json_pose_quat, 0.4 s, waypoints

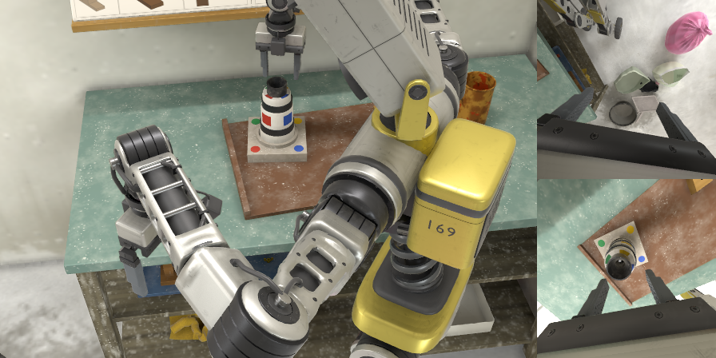R 468 -377 251, 0 0 -100, -95 -33 0, 65. L 270 343 433, 0 0 -100, 0 100 0, 110. Base. Camera -193 820 1216, 36 -62 -70, -87 -49 -2
{"right": {"position": [0.468, -0.377, 0.251], "rotation": [0.000, 0.814, -0.580, 0.003], "gripper": 0.065}, "left": {"position": [0.270, 0.343, 0.433], "rotation": [0.000, 0.000, 1.000, 0.000], "gripper": 0.110}, "base": [0.000, 0.000, 0.000]}

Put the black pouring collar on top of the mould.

{"right": {"position": [0.395, -0.351, 0.273], "rotation": [0.002, 0.814, -0.580, 0.001]}}
